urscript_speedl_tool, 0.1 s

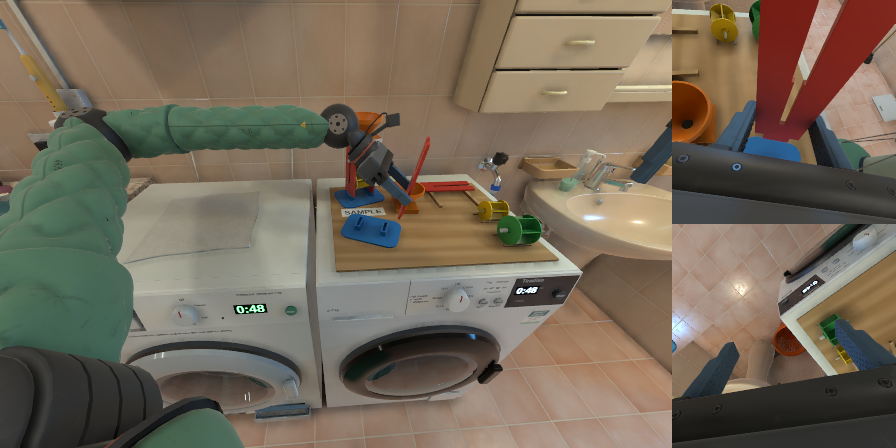R 509 146 284, 0 100 0, -93 0 36, 110. L 160 257 448, 75 61 -26, -32 -2 -95, 59. Head 21 37. Camera 1242, 0 61 79, 100 0 0

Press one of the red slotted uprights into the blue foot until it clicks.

speedl(in_tool([0.005, 0.001, -0.003, 0.00, 0.00, 0.00]), a=5) # right
rq_move(0) # right
speedl(in_tool([-0.130, 0.020, -0.067, 0.03, 0.49, 0.15]), a=5) # left
rq_move(141) # left
set_head([0.00, 0.00])
